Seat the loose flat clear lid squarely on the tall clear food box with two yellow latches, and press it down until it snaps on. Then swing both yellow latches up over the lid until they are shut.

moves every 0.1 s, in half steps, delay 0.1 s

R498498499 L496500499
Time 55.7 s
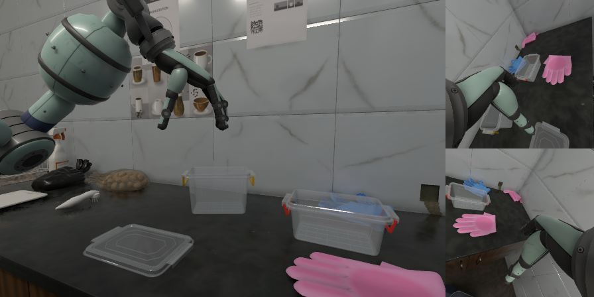C505 R533492267500600500593500538096t515488623i521606624m504606625r487607622e539433181 L487498349500600500408499461096t515512623i521394624m504394625r487393622e402505342

R496498499 Lt500501499i500498499
Lt500508497i500491496m500495498r500498499
Lt499515492i500485492m500486492r500491495
Lt501520487i500480486m500484489r500485490
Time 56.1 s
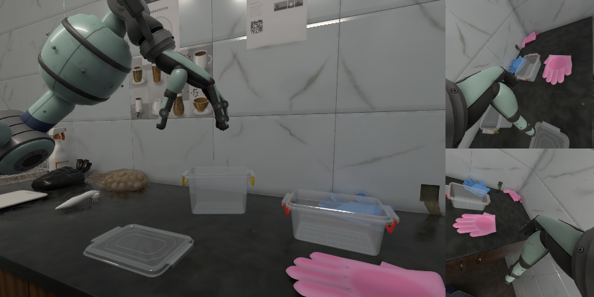C505 R533492267500600500593500538096t515488623i521606624m504606625r487607622e539433181 L487498349499600499408499462096t515517621i521391623m504391624r487392621e402505342

Lt501516487i500482486m500486489r500483488
Lt499509491m500491492r500489492
Lt499505495i500495495m500492494r500492494
Lt500501498m500495496r500495495
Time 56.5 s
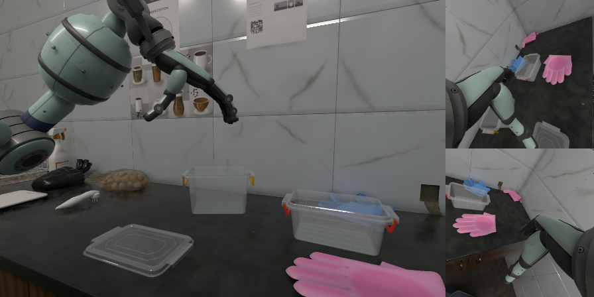C505 R533492267500600500593500538096t515488623i521606624m504606625r487607622e539433181 L487498349499600499408499462096t515536607i521371608m504373611r487374609e402505342

hold
L482516502500490500500i500500499
L461544508498476500500e475520483
L448564513499466502500e454524474
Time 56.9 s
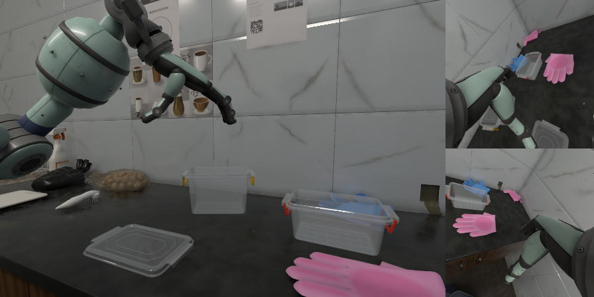C505 R533492267500600500593500538096t515488623i521606624m504606625r487607622e539433181 L485501350500600499410499457096t516536606i521371607m504369608r487369604e402507341

L444568514499464502500e453526470
L444568514499464502500e453522468
L446568513497464503500e455518468
L448566515497464503500e465520467
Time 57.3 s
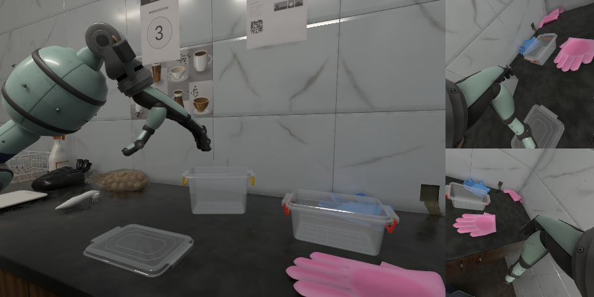C505 R533492267500600500593500538096t515488623i521606624m504606625r487607622e539433181 L473516353498600497425497434096t516536606i521371607m504369608r487369604e391517332

L448568515499464502500
L446568513499462502500
L444568514497462503500
L451568512499468502500
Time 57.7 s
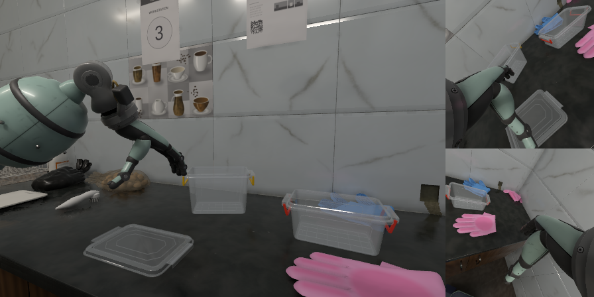C505 R533492267500600500593500538096t515488623i521606624m504606625r487607622e539433181 L463531356498600494446494416096t516536606i521371607m504369608r487369604e382526320

L459570510499474502500
L471574507499482502500
L486574503
L496556499500498500500e500506494
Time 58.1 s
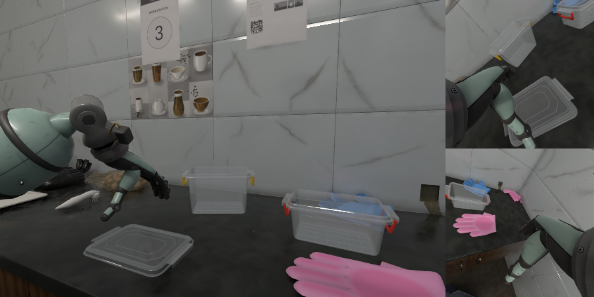C505 R533492267500600500593500538096t515488623i521606624m504606625r487607622e539433181 L455546358497600493461492408096t516536606i521371607m504369608r487369604e377532309

L498526499
hold
L498498499500500500500
hold
L499514502
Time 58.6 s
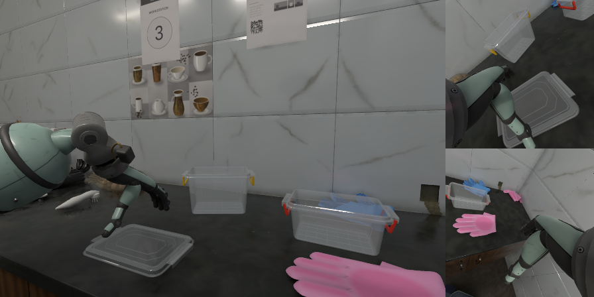C505 R533492267500600500593500538096t515488623i521606624m504606625r487607622e539433181 L455552358497600493462492408096t516536606i521371607m504369608r487369604e375533306

L500540506
L500552506
L499550504
L499538502
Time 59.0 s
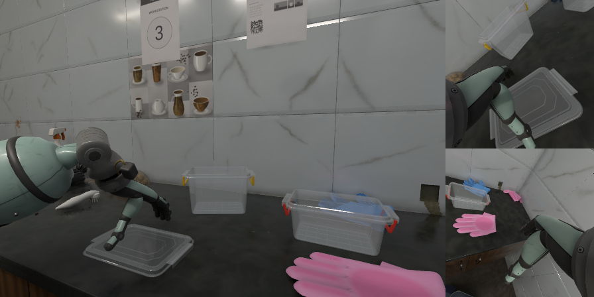C505 R533492267500600500593500538096t515488623i521606624m504606625r487607622e539433181 L456560359497600493462492408096t516536606i521371607m504369608r487369604e375535303

L498530499
L498518499
hold
hold
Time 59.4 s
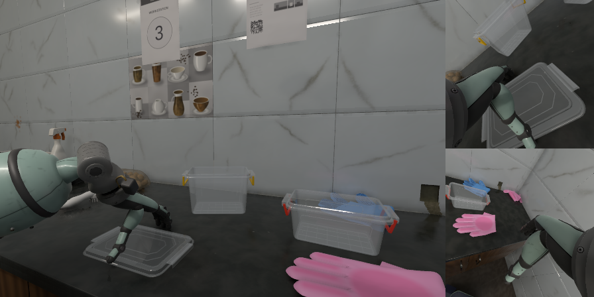C505 R533492267500600500593500538096t515488623i521606624m504606625r487607622e539433181 L456565359497600494461493408096t516536606i521371607m504369607r487369604e375536301

hold
L495502495m500501502
L494500491
L493498489m500502502
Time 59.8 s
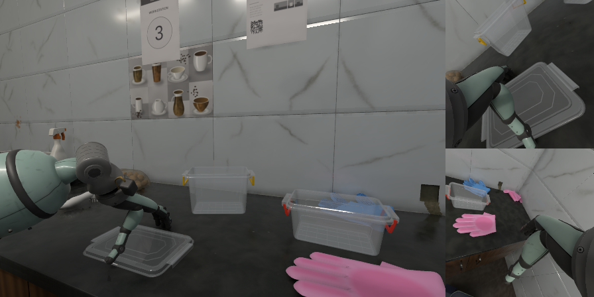C505 R533492267500600500593500538096t515488623i521606624m504606625r487607622e539433181 L456565359497600494461494408096t516536606i521371607m504367607r487369604e374536300

L493498489m500504502
L494498491m501504502
hold
Lm500503502
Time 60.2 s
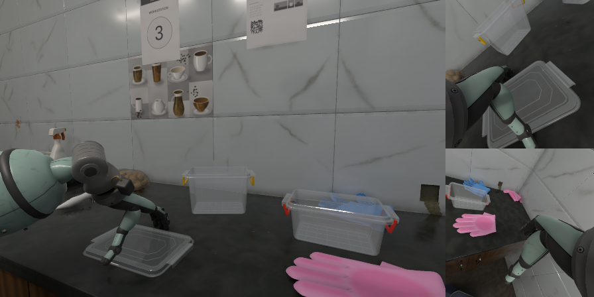C505 R533492267500600500593500538096t515488623i521606624m504606625r487607622e539433181 L455565357497600493462493408096t516536606i521371607m504369608r487369604e374536299

Lm500503502
Lt503498504
Lt503493507
Lt504488509
Lt503489508
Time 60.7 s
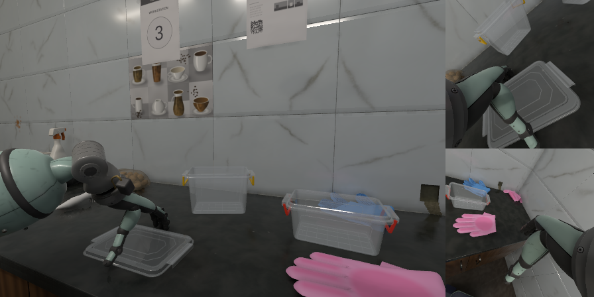C505 R533492267500600500593500538096t515488623i521606624m504606625r487607622e539433181 L455565357497600493462493408096t518532611i521371607m504369608r487369604e374536299

Lt503491506
Lt503493504
Lt503492504
Lt503492504
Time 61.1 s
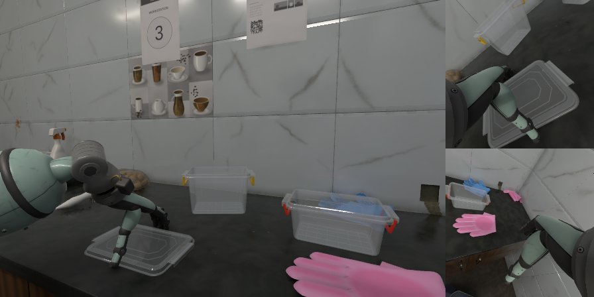C505 R533492267500600500593500538096t515488623i521606624m504606625r487607622e539433181 L455564357497600493461493408096t521522618i521370607m504370608r487369604e374536299

hold
Lt503494503
hold
Lt502495503
Lt501496503
Lt496494503
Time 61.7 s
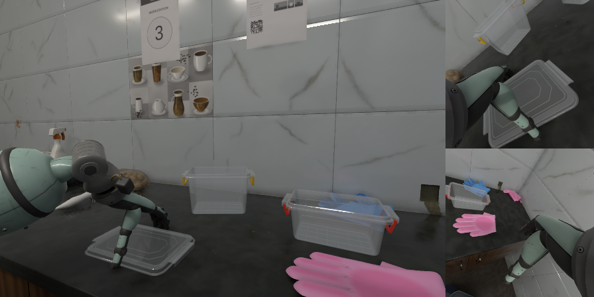C505 R533492267500600500593500538096t515488623i521606624m504606625r487607622e539433181 L455564357497600493461492408096t523521620i521370606m504369608r487369604e374536300

L498496500
L498490499
L498476499
L498462499
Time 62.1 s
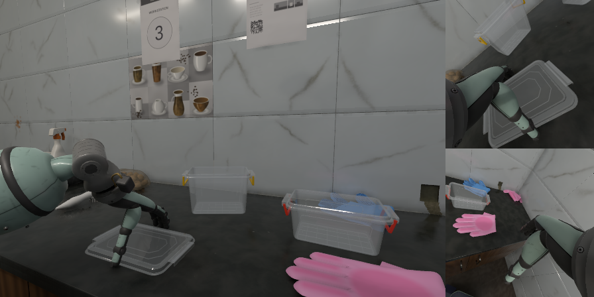C505 R533492267500600500593500538096t515488623i521606624m504606625r487607622e539433181 L455564357497600493462492408096t520520620i521370606m504369609r487369604e374536300

L498456499t499495502
L498458499
L498474499
hold
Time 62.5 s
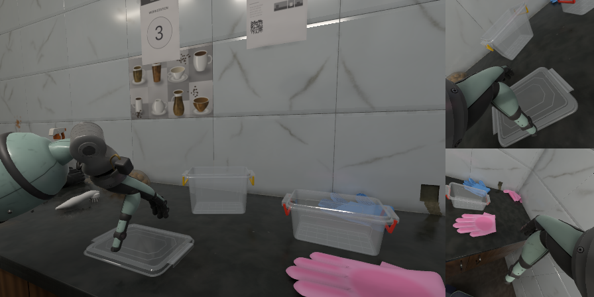C505 R533492267500600500593500538096t515488623i521606624m504606625r487607622e539433181 L455555357497600493461492408096t518514623i521370607m504372610r487369604e375535303

hold
hold
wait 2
L496500499
hold
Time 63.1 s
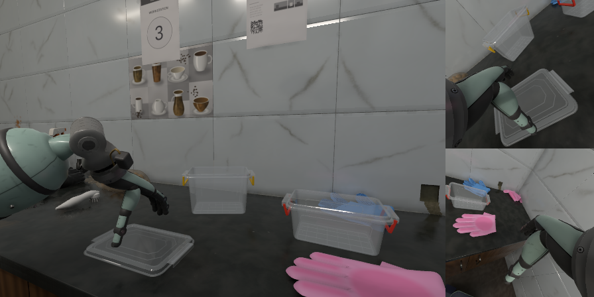C505 R533492267500600500593500538096t515488623i521606624m504606625r487607622e539433181 L455554357497600493462492408096t518513623i521370607m504372610r487369604e375534304

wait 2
Lt505502500i504499500m500502503
Li505496497
Lt505502499
Lt506501499i501497497m500502502
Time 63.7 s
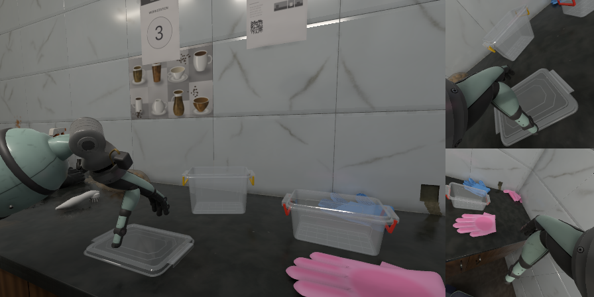C505 R533492267500600500593500538096t515488623i521606624m504606625r487607622e539433181 L455554357497600493462492408096t522514623i524369606m504373612r487369604e375534303

Lt504500500i500498499m500501502
Lt502500500i500499500
Lt502500500m500499501
Lt504501499i500499499m500498500
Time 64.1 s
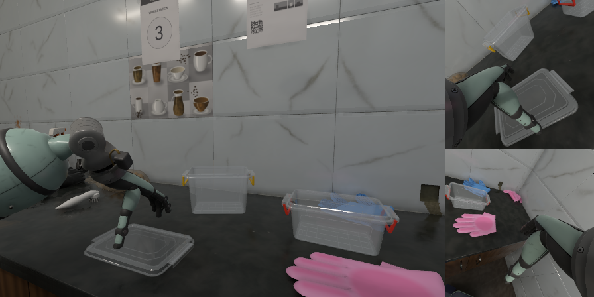C505 R533492267500600500593500538096t515488623i521606624m504606625r487607622e539433181 L455554357497600493462492408096t527515622i526365603m504374614r487369604e375534303

Lt503500500i500498499m500498500
Lt502500500m500498500
Lt502500500m500498500
Lt505501499i500498498m500498499
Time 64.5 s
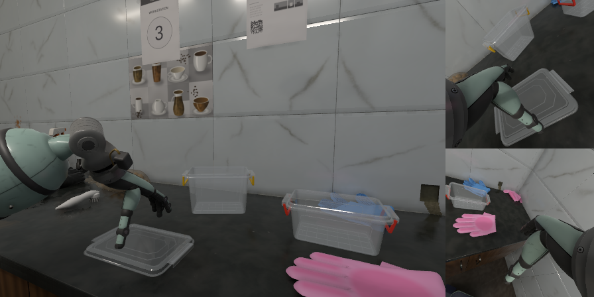C505 R533492267500600500593500538096t515488623i521606624m504606625r487607622e539433181 L455554357497600493462492408096t531515622i526363602m504372614r487369604e375534303

L496500499500504498500t519500496i501495496m500494498
L492504502499514496500t519500496e498492509
L486508503498526492500t516499496i501497497m500495499e488488501
L483510504498532490500t516499495i500498498m500495499
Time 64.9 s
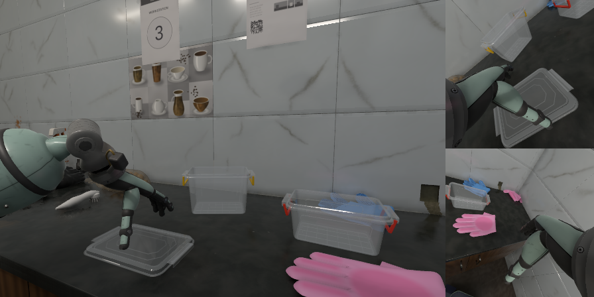C505 R533492267500600500593500538096t515488623i521606624m504606625r487607622e539433181 L454555358498600493455493411096t550515618i527358598m504366613r487369604e373534302

L483512506498534490500t516499494m500495499
L485510508498532490500t516498493m500495498
L485510506495532489500t514498493m500494497
L485512506495534489500m500494496
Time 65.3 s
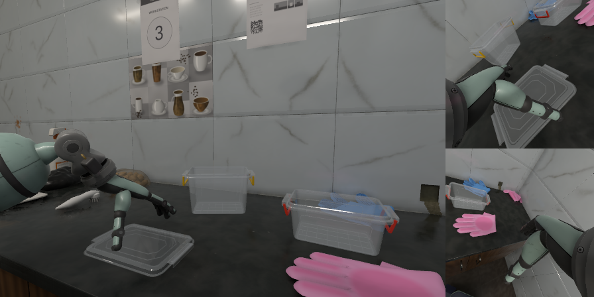C505 R533492267500600500593500538096t515488623i521606624m504606625r487607622e539433181 L451557359504599490434495425096t570513610i527357597m504359611r487369604e368532298

L485512506498532490500m500495496
L483510506498532490500m500495496
L485510506498530490500
L491506504499520494500m500497498
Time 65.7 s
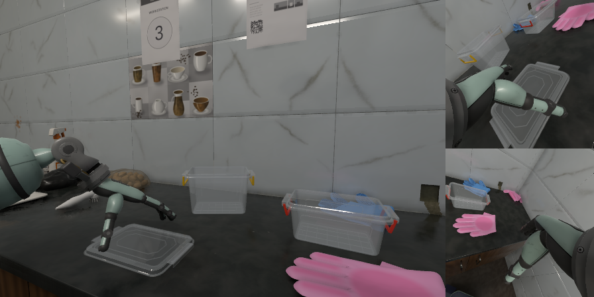C505 R533492267500600500593500538096t515488623i521606624m504606625r487607622e539433181 L448560360508599487418499443096t577512606i527357597m504351605r487369604e365529297

Lm500497498
L498498499m500497497
Lm500498498
hold
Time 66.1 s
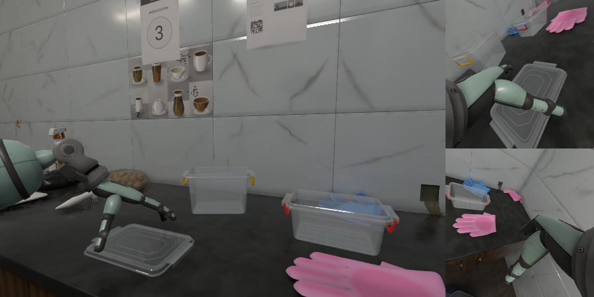C505 R533492267500600500593500538096t515488623i521606624m504606625r487607622e539433181 L448560361509599486415500447096t577512606i527357597m504347602r487369604e365529298

hold
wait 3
L498512499
L498524499
L498526499
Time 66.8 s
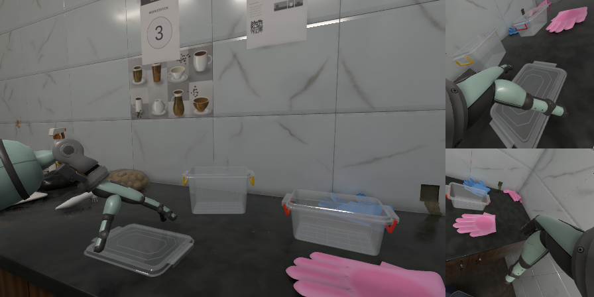C505 R533492267500600500593500538096t515488623i521606624m504606625r487607622e539433181 L448561361509599486415500447096t577512606i527357597m504347602r487369604e365529297

L498520499
L497512497
L494506493
L493502489
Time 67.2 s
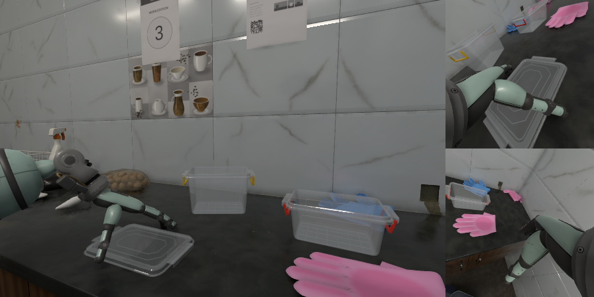C505 R533492267500600500593500538096t515488623i521606624m504606625r487607622e539433181 L448566361509599486415500447096t577512606i527357597m504347602r487369604e366530296

L493502487
hold
hold
hold
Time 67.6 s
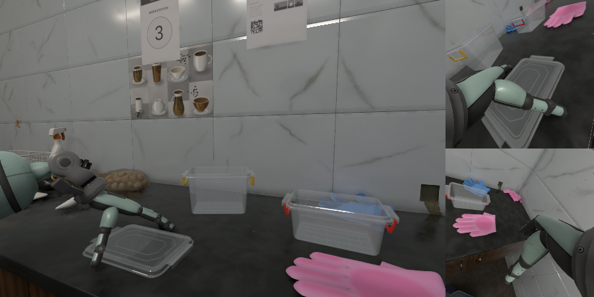C505 R533492267500600500593500538096t515488623i521606624m504606625r487607622e539433181 L447566359509599486415500447096t577512606i527357597m504347602r487368603e365531294

Lt500496501
Lt499495502
Lt497487505
Lt495478508
Lt497477506
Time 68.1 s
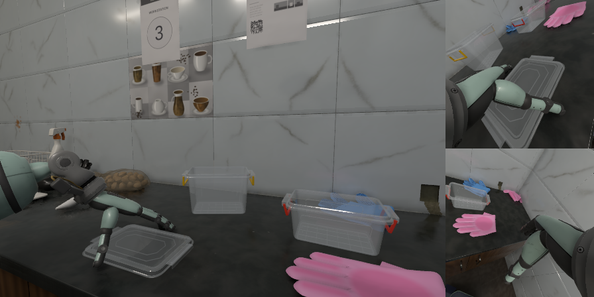C505 R533492267500600500593500538096t515488623i521606624m504606625r487607622e539433181 L447566359509599486415500447096t575506609i527357597m504347602r487368603e365531294

Lt498477503
Lt498476501
Lt498476500
Lt497483501r503505503
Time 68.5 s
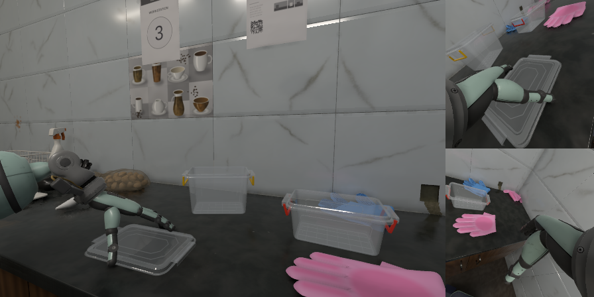C505 R533492267500600500593500538096t515488623i521606624m504606625r487607622e539433181 L447566359509599486415500447096t575484613i527357597m504347602r485365601e365531294

Lt496489502m501501501r505506505
Lt495494503m502501502r505506504
Lt496497503m502503504r506505504
Lt498496501m502503504r506505503
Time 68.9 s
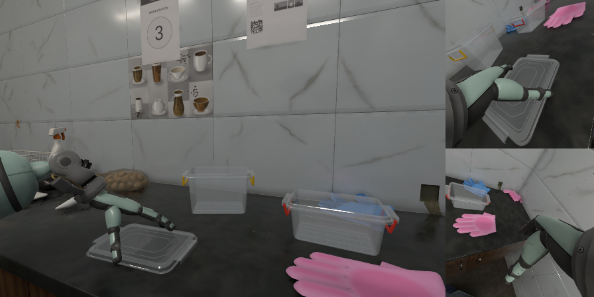C505 R533492267500600500593500538096t515488623i521606624m504606625r487607622e539433181 L447566359509599485415500447096t576477612i527357597m504346601r484365601e365530294

L497498497
L497494497
L498490499
L498490499
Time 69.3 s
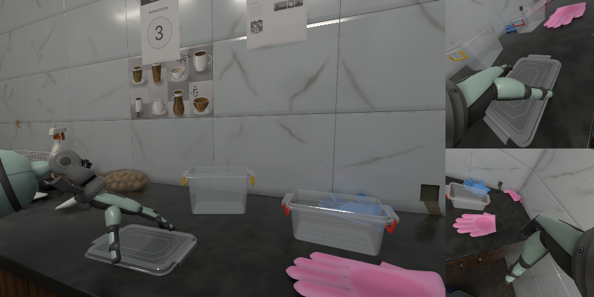C505 R533492267500600500593500538096t515488623i521606624m504606625r487607622e539433181 L447566359509599485415500447096t578479612i527357597m506348604r487366602e365530294

L498490499t494493503m498497496
L498486499t491491503m498497496
L498478499t490489503
L498470499t490488502r502503502
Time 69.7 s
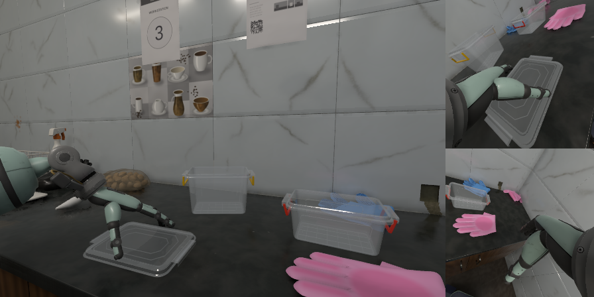C505 R533492267500600500593500538096t515488623i521606624m504606625r487607622e539433181 L447563359509599486415500447096t572473615i527357597m504347602r489368603e364530295

L498466499t494490501m500501500r503506504
L498466500t496491500m500501501r503508505
L498478500t497491500
L498492499
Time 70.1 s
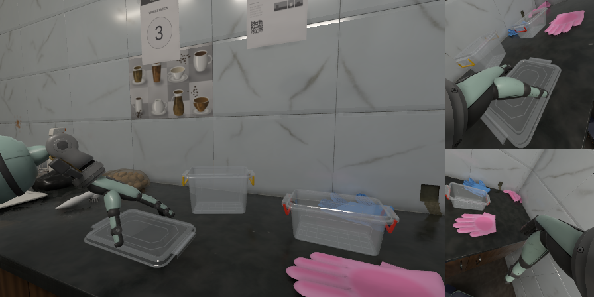C505 R533492267500600500593500538096t515488623i521606624m504606625r487607622e539433181 L447557359509599486415500447096t569472615i527357597m504347602r487366602e364528297

hold
hold
L498472500
L499442502500498498500
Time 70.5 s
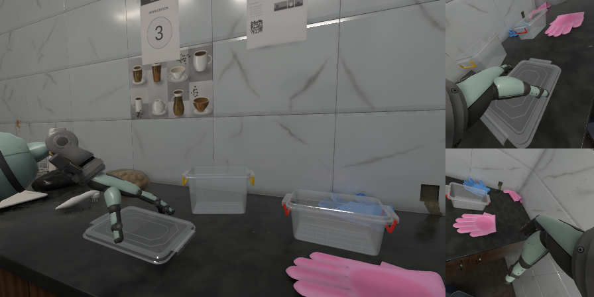C505 R533492267500600500593500538096t515488623i521606624m504606625r487607622e539433181 L447556359509599486415500447096t570472615i527357597m504347602r487367602e364528297

L501424504
L504420507500496498500
L507416513498494499500
L512418516498494499500
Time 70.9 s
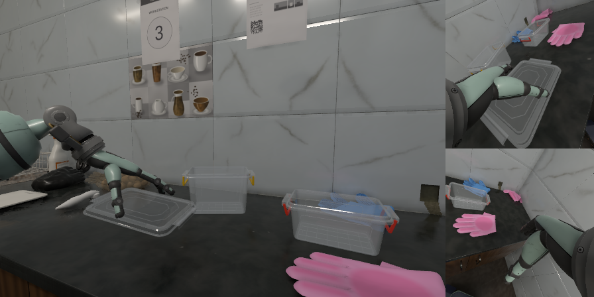C505 R533492267500600500593500538096t515488623i521606624m504606625r487607622e539433181 L448542360510598486416501446096t570472615i527357597m504347602r487367602e364524302

L521430528497492497500
L531444542495488495500
L541460558495486495500
L550474568497486495500e544448578
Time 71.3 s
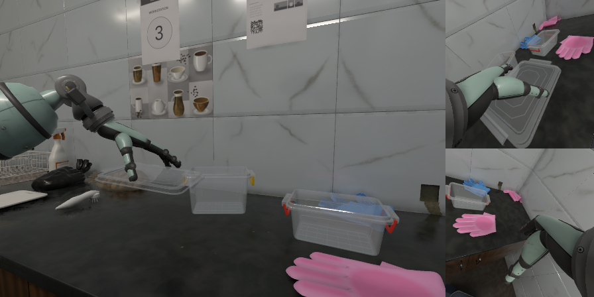C505 R533492267500600500593500538096t515488623i521606624m504606625r487607622e539433181 L453527366513598484420501440096t570472615i527357597m504347602r487367602e369519314

L558486574497486495500
L560492578497486495500
L559496578497486495500
L559498578497486495500
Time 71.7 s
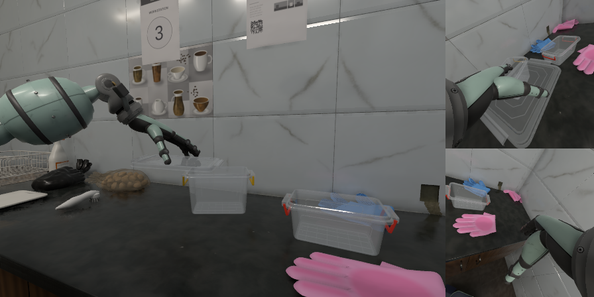C505 R533492267500600500593500538096t515488623i521606624m504606625r487607622e539433181 L465523382518597482426501432096t570472615i527357597m504347602r487367602e377510327

L560500578497486495500
L560502576497486495500
L556506567497488495500e559394553
L546512554499492496500
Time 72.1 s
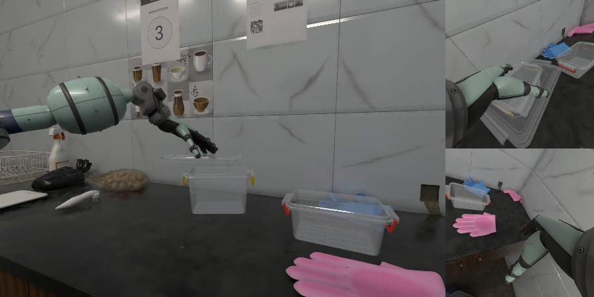C505 R533492267500600500593500538096t515488623i521606624m504606625r487607622e539433181 L479523399522595480434500425096t570472615i527357597m504347602r487367602e387497339

L536522545500496498500
L523524535
L507514519501498498500
L497504503
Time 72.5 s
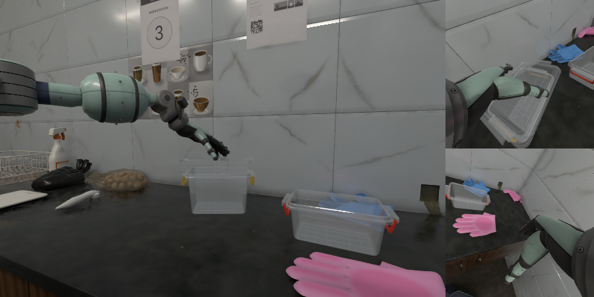C505 R533492267500600500593500538096t515488623i521606624m504606625r487607622e539433181 L488528410524595479436499423096t570472615i527357597m504347602r487367602e397479345

L492498492
hold
hold
hold
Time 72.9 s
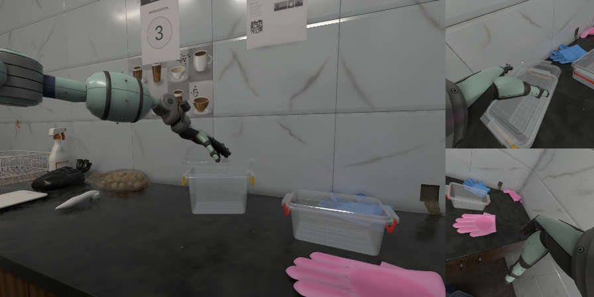C505 R533492267500600500593500538096t515488623i521606624m504606625r487607622e539433181 L488529412525595480437500422096t570472615i527357597m504347602r487367602e398477346

hold
L489494490
hold
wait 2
L487506491502500500500
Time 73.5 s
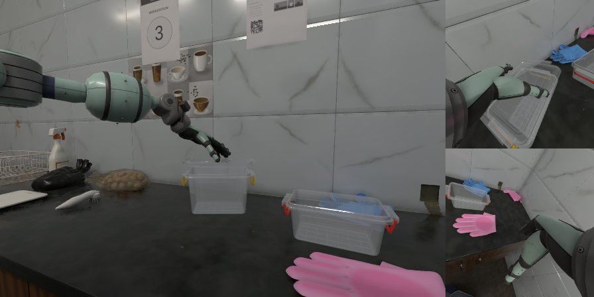C505 R533492267500600500593500538096t515488623i521606624m504606625r487607622e539433181 L488529412525595480437500422096t570472615i527357597m504347602r487367602e398477346

L485518491502498500500
L485522491
L487516491
hold
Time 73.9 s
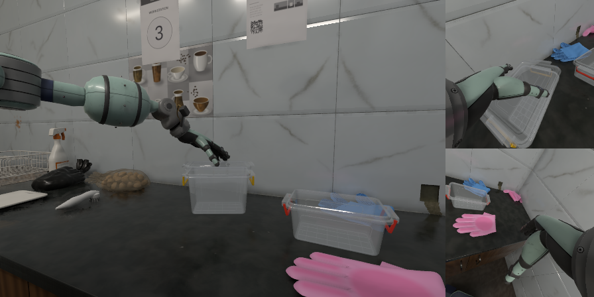C505 R533492267500600500593500538096t515488623i521606624m504606625r487607622e539433181 L488532412525595481438501422096t570472615i527357597m504347602r487367602e397478346

L491498490
hold
hold
hold
